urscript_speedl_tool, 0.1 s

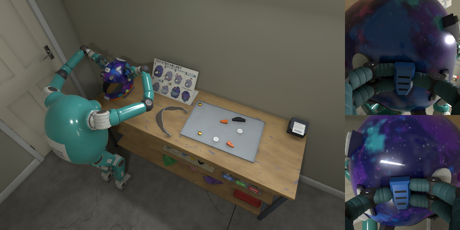R -439 1156 1368, -76 47 45, 41 88 -25, 18, tips 0 -20 129, 12 15 130, -12 16 130. L -625 1157 1469, 78 48 -40, 42 -88 -22, 18, tips 0 19 129, 12 -16 130, -12 -15 130. Base. Camera 2211, -4 79 62, 100 5 0

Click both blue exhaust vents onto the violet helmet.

speedl(in_tool([-0.001, 0.002, -0.016, 0.00, 0.00, 0.00]), a=5) # right
rq_move(248) # right
set_thumb([0.000, 0.000, 0.000]) # right
set_index([0.000, 0.000, 0.000]) # right
set_middle([0.000, 0.000, 0.000]) # right
speedl(in_tool([0.002, 0.000, -0.022, 0.00, 0.00, 0.00]), a=5) # left
rq_move(249) # left
set_thumb([0.000, 0.000, 0.000]) # left
set_index([0.000, 0.000, 0.000]) # left
set_middle([0.000, 0.000, 0.000]) # left
set_base([0.000, 0.000, 0.00])
